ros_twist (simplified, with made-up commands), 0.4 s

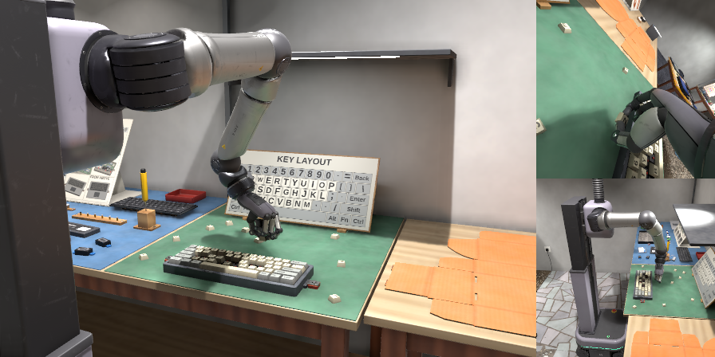R 437 -170 42, 1 0 -100, -17 -99 0, 6, tips 15 25 91, 16 50 91, 5 37 56, -8 35 50. Base. Camera -497 -587 421, 89 39 -22, 40 -92 -1

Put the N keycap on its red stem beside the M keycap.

twist: {linear: {x: -0.166, y: 0.018, z: 0.001}, angular: {x: 0.00, y: 0.00, z: -1.85}}
gripper: {position: 0.000}
thumb: {thumb_x: 0.000, thumb_y: 0.000, thumb_z: 0.000}
index: {index_x: 0.000, index_y: 0.000, index_z: 0.000}
middle: {middle_x: 0.000, middle_y: 0.000, middle_z: 0.000}
ring: {ring_x: 0.000, ring_y: 0.000, ring_z: 0.000}
cmd_vel: {linear: {x: 0.000, y: 0.000}, angular: {z: 0.000}}
